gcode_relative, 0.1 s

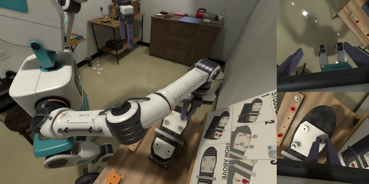R 576 -336 171, 0 0 -100, 89 -46 0, 18. L 433 81 387, 0 0 -100, 0 -100 0, 128. Base. Camera 251 -575 660, 25 67 -70, 93 -36 0

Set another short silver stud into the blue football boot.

T1 G91 G1 X0.0 Y0.0 Z0.0 A0.0 B-0.1 C-5.2 S33.1
